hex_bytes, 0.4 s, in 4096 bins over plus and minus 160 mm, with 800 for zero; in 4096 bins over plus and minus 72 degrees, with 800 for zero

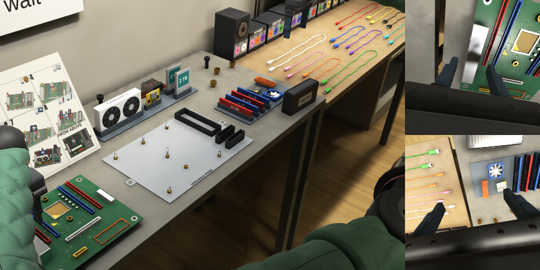R 337 589 1492, 0 100 0, -60 0 -80, 110. L -356 734 694, 0 100 0, 64 0 77, 54. Camera 823, 2 57 82, 100 -3 0

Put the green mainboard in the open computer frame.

7FE80280080080080000081480498D8067FB800832
